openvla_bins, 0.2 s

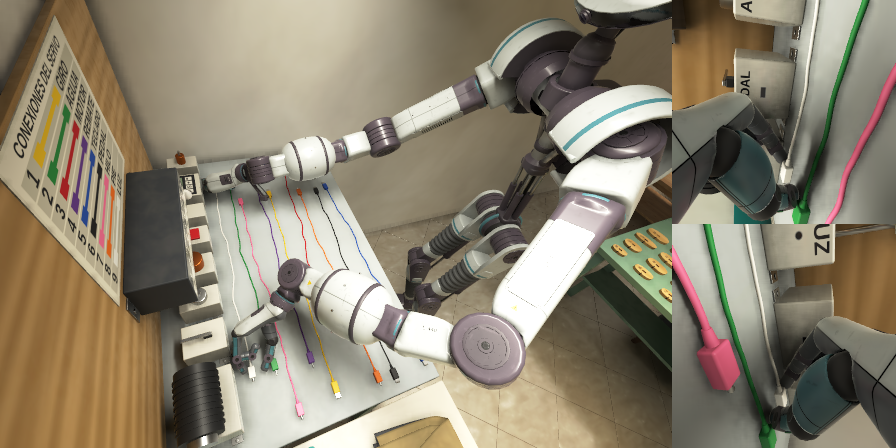R -456 -154 1159, -50 -12 86, -84 28 -46, 14, tips 20 34 153, 23 82 155, 9 54 93. L -209 361 780, 2 100 3, 97 -3 26, 16, tips 20 -33 152, 23 -84 154, 9 -54 93. Base. Camera 869, 14 -63 -76

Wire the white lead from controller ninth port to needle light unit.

128 128 128 128 128 128 10 128 133 128 128 124 128 128 128 128 128 128 128 128 128 128 26 128 126 128 128 131 129 128 128 128 128 128 128
